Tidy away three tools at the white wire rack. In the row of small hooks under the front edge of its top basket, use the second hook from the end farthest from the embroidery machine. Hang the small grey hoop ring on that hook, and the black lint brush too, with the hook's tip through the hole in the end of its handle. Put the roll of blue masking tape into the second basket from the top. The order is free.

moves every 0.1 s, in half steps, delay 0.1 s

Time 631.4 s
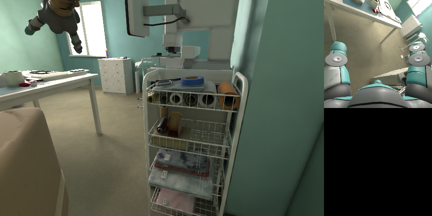C521 R412486399441542569575494566133t500420620i570540620m430540620e412395295

hold
R509498502498502499500t500504500i497498500m503498500
R525498508498504496500t500507500i494496500m506496500
R547498515498508493500t500510500i491495500m509495500
R569496523495514491500t500511499i491495499m509495499
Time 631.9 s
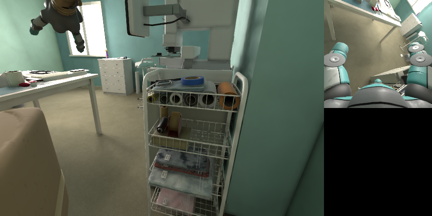C521 R416486400444544570576493565129t500425620i565537620m435537620e412395295

R589494530493518486500t500511499i491495499m509495499
R601494535493518484500t500511499i491495499m509495499
R607494537491520482500t500511500i491495500m509495500
R609496538490522484500t500511500i490494500m510494500
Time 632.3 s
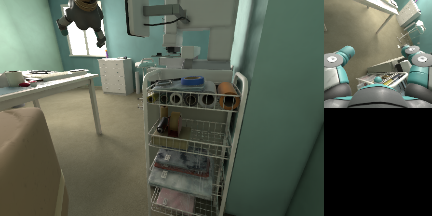C521 R434485407457552574582489556104t500438619i554531619m446531619e414395296

R607494537491522482500t500512500i489494500m511494500
R610494537493522484500t500512500i490494500m510494500
R610494537493522484500t500512500i490494500m510494500
R609494538493522484500t500512500i490494500m510494500
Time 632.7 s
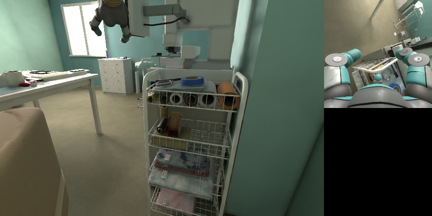C521 R457484414474560575588482545078t500452619i543525620m457525620e418396300

R609494538493522484500t500512500i490494500m510494500
R610494537492522485500t500512500i489494500m511494500
R610492537492522485500t500502500i495497500m505497500
R610492537493522484500t500505498i492495497m508495497
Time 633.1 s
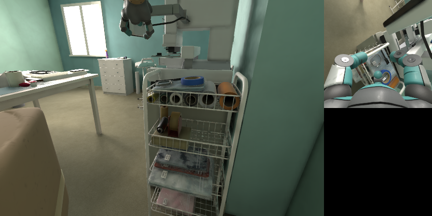C521 R480483422492567574591475533053t500465620i533519620m467519620e425399307

R607494537493522484500t500501500i499499500m501499500
R609494538493522484500t500504500i497498500m503498500
R604494537493520484500t500503499i495497498m505497498
R598496535493518486500t500511495i485491492m515491492
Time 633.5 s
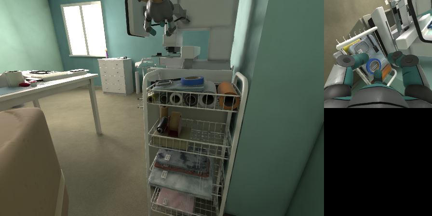C521 R502482430510571570592467521046t500468619i529517619m471517619e432403315

R584498530495516488500t500500501i499499501m501499501
R569500526496514489500t500502499i497498499m503498499
R547502521496510492500t500506497i493496496m507496496
R531504516498508496500t500497501i504502502m496502502
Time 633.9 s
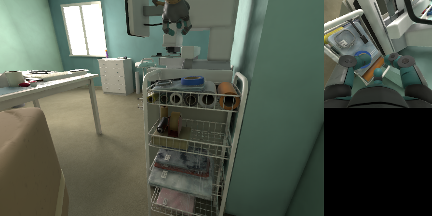C521 R519482436522572565591460513033t500472618i523513617m477513617e439409322

R515502510500504497500t500496503
R506500505
hold
hold
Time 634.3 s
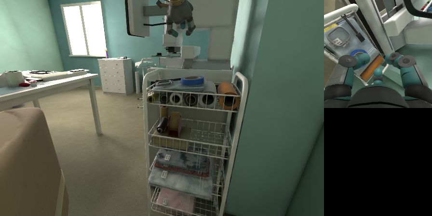C521 R522482438525572564590459511039t500470620i525515619m475515619e441411324

hold
R498502499
R498512499e500512500
R500524500e500526500
R500536500e500538500
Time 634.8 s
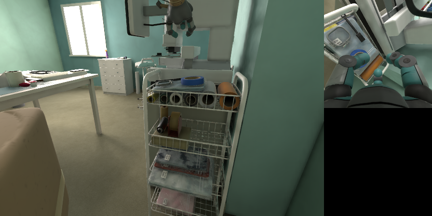C521 R522483438525572565590459511041t500469620i527515619m473515619e441412325

R500544500e502542501
R500552500e502546501
R500550500e502546501
R500546500e500544500
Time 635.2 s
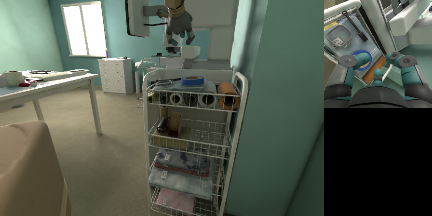C521 R522493438525572565590459511041t500469620i527515619m473515619e442420325

R500542497e500542500
R500542497e500542500
R500540500e498542499
R500540500e500542500
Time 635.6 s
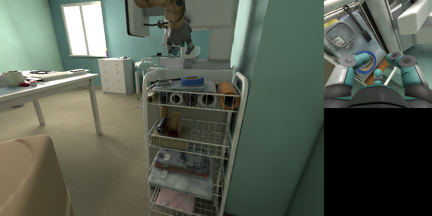C521 R522502438525572565590459511041t500469620i527515619m473515619e442429325

R500540500e500542500
R500542500e500542500
R500538500e498540499
R498536499e498540499
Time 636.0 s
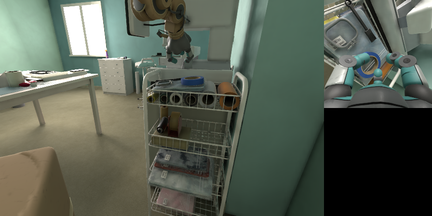C521 R522511438525572565590459511041t500469620i527515619m473515619e442438325

R498540499e498542499
R500544500e500544500
R500542500e500542500
R500536500e498542499
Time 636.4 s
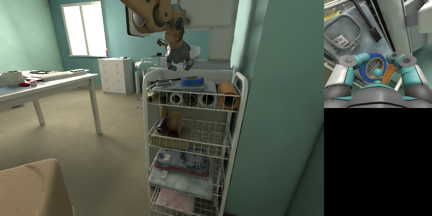C521 R522520438525572565590459511041t500469620i527515619m473515619e442447325

R498526499e497540497
R500516500
hold
hold
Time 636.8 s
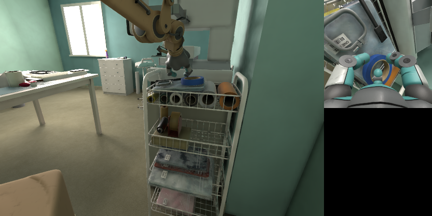C521 R522526438525572565590459511041t500469620i527515619m473515619e441455324

hold
hold
hold
R501502483
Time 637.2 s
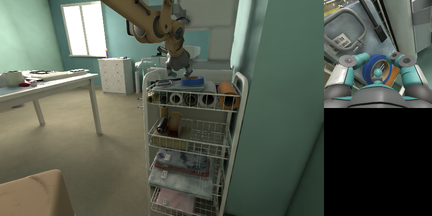C521 R522526438525572565590459511041t500469620i527515619m473515619e441454325

R505504473499502502500
R510518485
R514536509
R515540523
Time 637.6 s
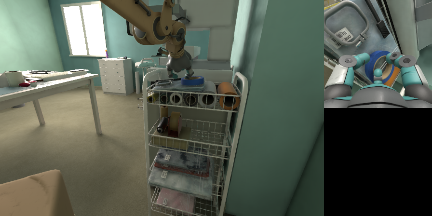C521 R523528435525573564591459510041t500469620i527515619m473515619e441454323

R511530522
R509522518
R507518514m499501501
R504510508
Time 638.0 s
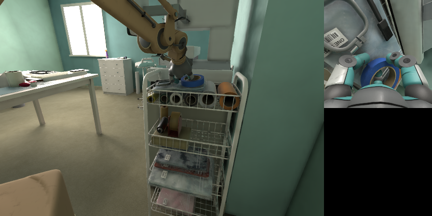C521 R525534439525573564591459510041t500469620i527515619m473515619e445458328

hold
Rt500502500i499500500m501499500
Rt500505500i496498501m505497500
Rt500505500i496498500
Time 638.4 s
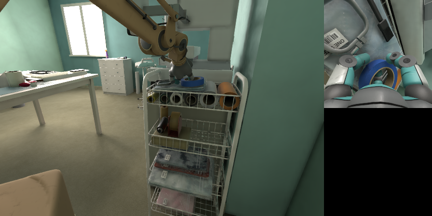C521 R526535440525573564591459510040t500470620i526515619m473515620e446459329

Rt500505500i496498500m505497500
Rt500505500i495497500m505497500
Rt500505500m505497500
Rt500505500i495497500m507496502
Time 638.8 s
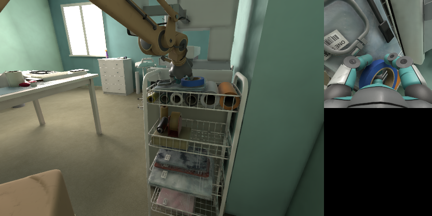C521 R526535440525573564591459510029t500476620i522513620m478513620e446459329

Rt500506500i494496503m507496502
Rt500506500i494496502m507496500
Rt500504500i493496500m503498499
Rt500507495i487492493m513493493
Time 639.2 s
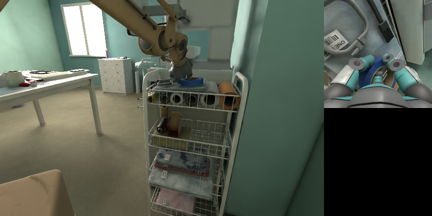C521 R526535440525573564591459510020t500481621i518511624m482510624e446459329

Rt500513490i479488486m521488486
Rt500515489i477487483m524486483
Rt500514490
Rt500515489i479488482m525485480
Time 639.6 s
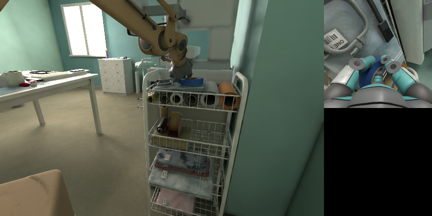C521 R526535440525572564591459510014t500483619i514508622m483510623e446459329

Ri479488482m526485479
hold
Ri481489484
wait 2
R500494497
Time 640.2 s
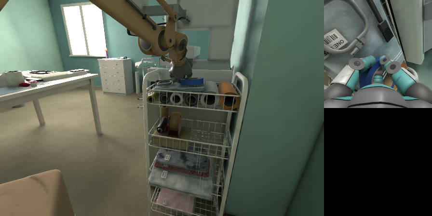C521 R526535440526572564591459510013t500483619i513507621m484509623e446459329

R499486492
R499474486
R498464480m525484478
R498460477t499515489i483490486m525484479
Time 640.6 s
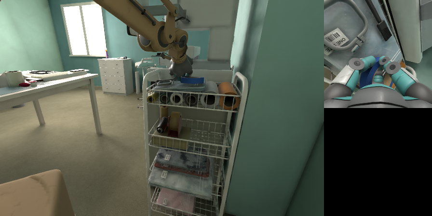C521 R525531438525573564591459510011t500483619i511506620m484509623e445458327

R498464477i485491487m525483478
R498472483t499515489i486491488m525484479
R499480489t499515488m525483478
Rt499515488m525483478
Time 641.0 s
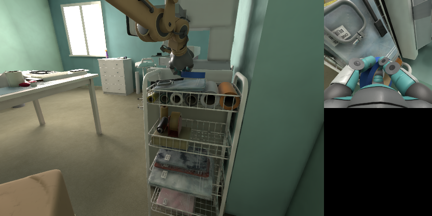C521 R525524434525573564591460510010t500483619i510506620m484509623e442454323

Rt499515488m525483478
Rt499515489i486492488m524482478
Rt499515489m524482478
R500498497t499515489i487492489m524482478
R499500486503502497500t499515489i487492489m524482478
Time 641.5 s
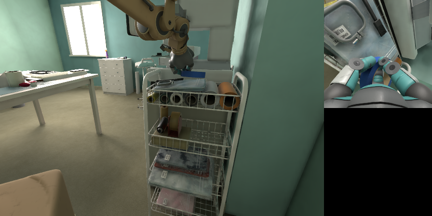C521 R525524433525573564591460510010t500483618i510506620m484509623e442454322

R497502469504504495500t499515489i487492489m524482478
R497506448506506492500t498515489m524481478
R498510431508508491500t498515489i488492490m524481478
R499520413510510488500t498515489i488492490m524481478
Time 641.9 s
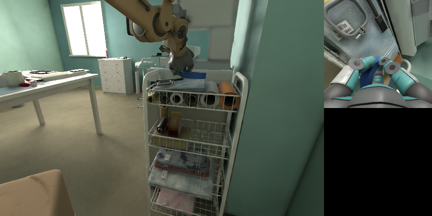C521 R525525428529570565590457507010t500483618i510506620m484509623e439451319

R500532406511512486500t498515488m524481477
R503548412511514486500t498515488i488493490m524481477
R505564421512512489500t498516489i489493491m524481477
R511580439510510490500t498515489i489493491m524480477
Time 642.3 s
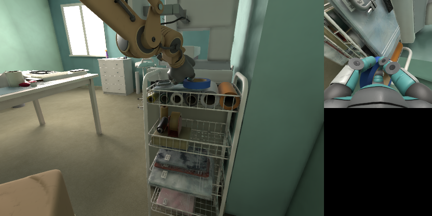C521 R525531409541561568585448496010t500483618i510506620m484509623e436446311

R516588456510508490500t498515489m524480477
R517586473509508492500t498515489i489493492m524480477
R517578486507506495500t498515489i490493492m524480477
R516566493504504498500t498515488i490493492m524480476
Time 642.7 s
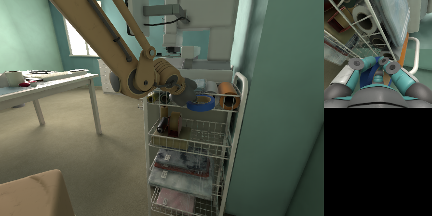C521 R528549399549552570581443486010t500483619i510506620m484509623e445452315

R514554499504504498500t498516488m524480476
R510536500t498516488i491494492m525480476
R506524502t498515489i491494493m525480476
Rt498515489i491494493m525479476
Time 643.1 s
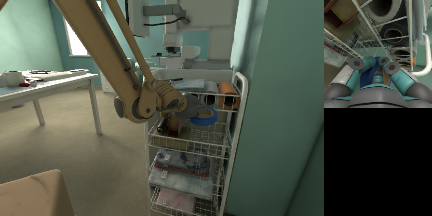C521 R531560399552549571580442481010t500483618i510506620m484509623e453459321

Rt498515489i491494494m525479476
R498498499t498515489i491494494m525479476
Rt498515489i492494494m524479476
R500502500501500498500t498515489i492494494m524479476
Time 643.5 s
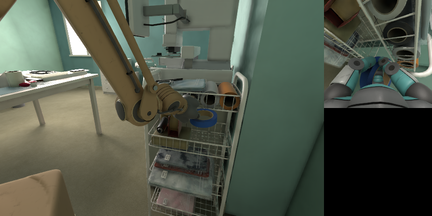C521 R531562399552549570580442482010t500483619i510506620m485509623e454460322

R506512502t498515489i493495495m524479476
R511528506501502498500t498515488i495496495m524479475
R518548512503504497500t497515488i495496496m524479475
R524566518505506497500t497516488i495496496m524478475
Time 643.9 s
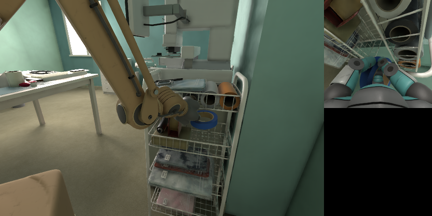C521 R532565399552548571579442481009t500483619i509505620m485509623e456463323

R534578528507506495500t497516488i496496496m524478475
R541584539505506497500t497516488i496496497m525478475
R546578551505506497500t497516488i496497497m525478475
R550566562504506498500t497516488i497497497m525478475
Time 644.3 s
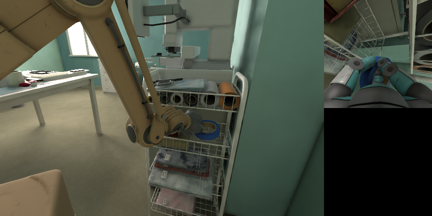C521 R539580405557543570576441475009t500483618i509505620m485509623e466478332

R554550573500508500500t497516488i497496497m525479475
R555536582499510504500t497516488i497496497m525479475
R554528586501510506500t497516488i497496497m525479475
R551528586499510507500t497516488i497496497m525479475
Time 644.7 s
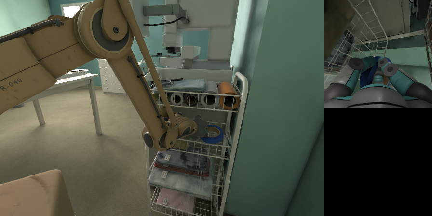C521 R550592420560542568575441470009t500483618i509505620m485509623e470494341

R544538578500510510500t497516488i497496497m525479475
R533548566500510513500t497516488i497496497m525479475
R520552542497510516500t497516488i497496497m525479475
R507550519493510518500t497516488i497496497m525479475
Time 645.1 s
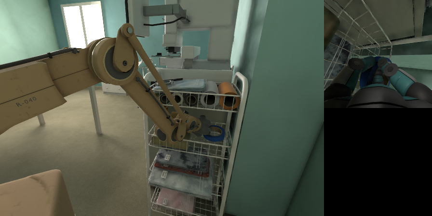C521 R559601436562547563577447464009t500483618i509505620m485509623e470510347

R500540500490510515500t497516488i497496497m525479475
R495528491489506514500t497516488i497496497m525479475
R492520488489504514500t497516488i497496497m525479475
R493516486490504512500t497516488i497496497m525479475
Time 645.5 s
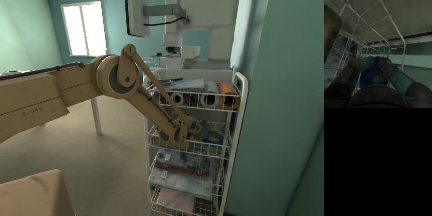C521 R560610438560557556580453463009t500483618i509505620m485509623e470517349

R495516493490504510500t497516488i497496497m525479475
R497514495491502508500t498512491i498497498m521485482
R497508497t499504498i499499500m507494496
R498502499t500499500i501500500m499500500
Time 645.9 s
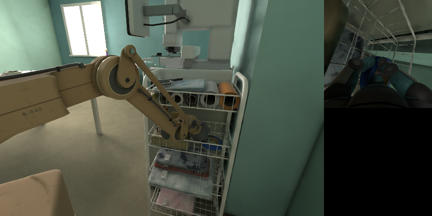C521 R559614436556565551583457464009t500483618i509505620m485509623e470517349

Ri501501501m499501500
Rt500499499m497502498
Ri501500500m498501496
Rt500498499i502501501m494503497
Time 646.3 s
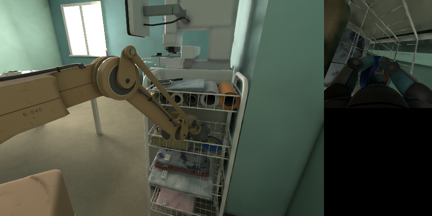C521 R559614436556566550583457464014t500481619i511506621m483510624e470518349

Rt500493500i505503502m490506497
Rt500488500i514508499m488507496
Rt500491501i514508500m494504499
Rt500496501i512507498m498501500
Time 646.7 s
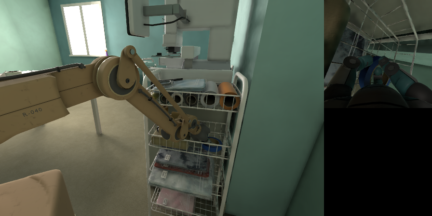C521 R559614436556566550583457464024t500475619i513507622m477514619e470518349

Rt500501501
Rm502499501
Rt500501500
hold
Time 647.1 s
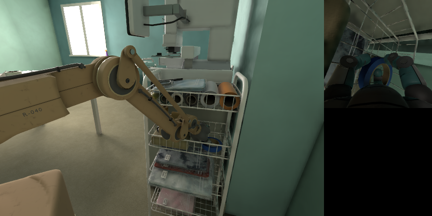C521 R559614436556566550583457464036t500471620i523514620m474515619e470517349

hold
R500488500504498498500
R500474500508494494500
R500458500513488490500
R494446498517482488500t500502500i498499500m502499500
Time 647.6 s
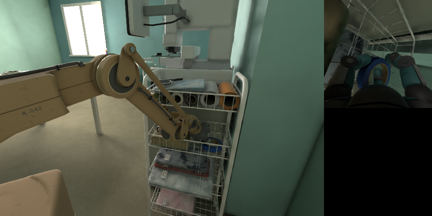C521 R559612436556564553583457464036t500472620i525514620m475514620e470516349

R480434481519472487500t500502499i497499499m502499499
R464428459516464484500t500507497i491495495m509495495
R449440437507464485500t500501500i499499500m501499500
R439456421500468487500t500504498i494497497m506496497
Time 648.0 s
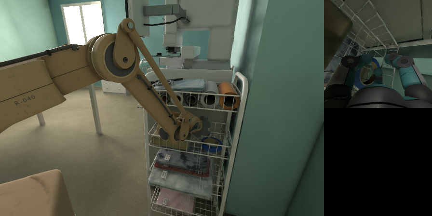C521 R554599433550552570584453475031t500474619i522513619m478513619e472504344

R431464414490472490500t500498502i502501502m497501502
R430464416486474491500t500501499i498499499m501499499
R429454423484476492500t500505497i494497496m506497496
R431442433481476492500t500499501i502501502m498501502
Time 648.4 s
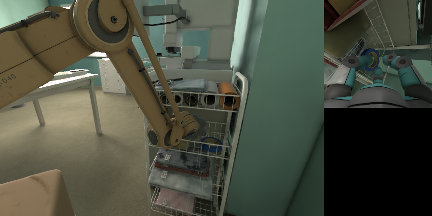C521 R541590416539551576583445494026t500476619i520511618m480512618e471487335

R434426445477476494500
R436416458477476494500i505503503
R441406474474478494500
R445400488474478494500
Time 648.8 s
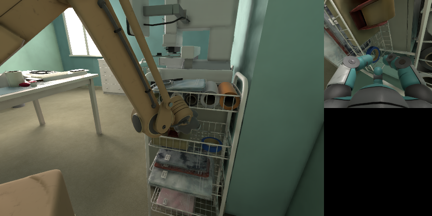C521 R527576404530560574579441516027t500475619i520512619m479512619e461468326

R449398502474478494500
R452398514474478494500
R458402532471478494500
R460406548468478494500
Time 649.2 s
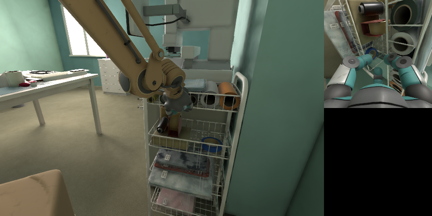C521 R517555403522573565572443540030t500475620i522513619m478513620e444452316

R466414566467480493500
R471420579467480493500
R479432591467482493500
R484442598468482494500
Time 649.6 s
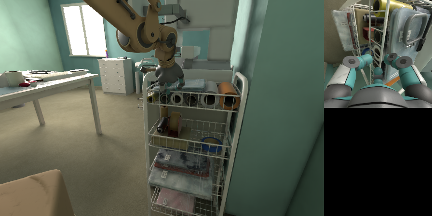C521 R509537416517586549562453563030t500475620i522513619m478513620e435448316

R489450605468484494500
R493458609471486494500
R497472607473488495500
R501486599476488498500
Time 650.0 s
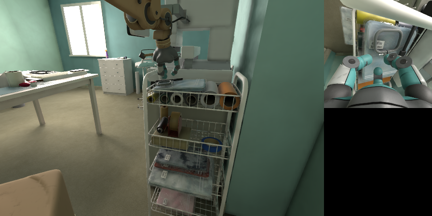C521 R506525436515594529552467579030t500475620i522513619m478513620e438457331

R503504581481490497500
R506518559487494497500
R505524535
R504522517498498499500
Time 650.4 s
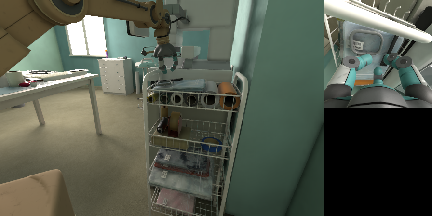C521 R507525453515598516546479586030t500475620i522513619m478513620e444478350

R503512505
R502506501500500500500
hold
hold
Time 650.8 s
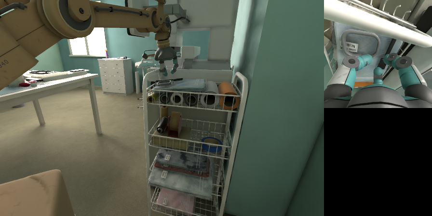C521 R507528456516598515545480587030t500475620i522513619m478513620e445482353

hold
hold
R503510503499500502500
R505522504
R506534505496500502500
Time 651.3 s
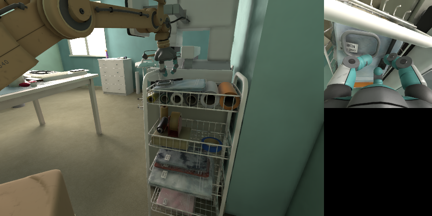C521 R507529456515598514545480587030t500475620i522513619m478513620e446483353

R506540502
R506536502
R504528501499500502500
R503520500
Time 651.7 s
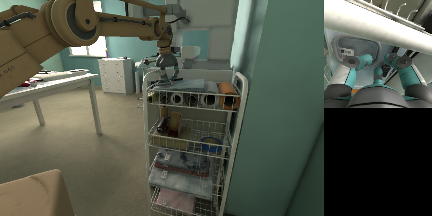C521 R509537457515598513545482587030t500475620i522513619m478513620e447487355

R503518500
hold
hold
Rt500501500i499499500m502499499
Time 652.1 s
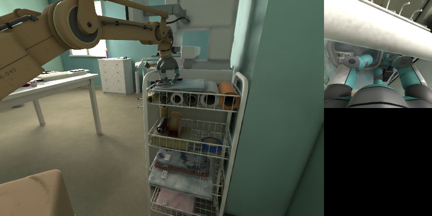C521 R509540457514598512545483587029t500475619i522513619m478513620e447488355

Rt500504500i496498500m505497501
Rm506497502
Rt500504501i495497503m506497503
Rt500504500i494497502m507496500
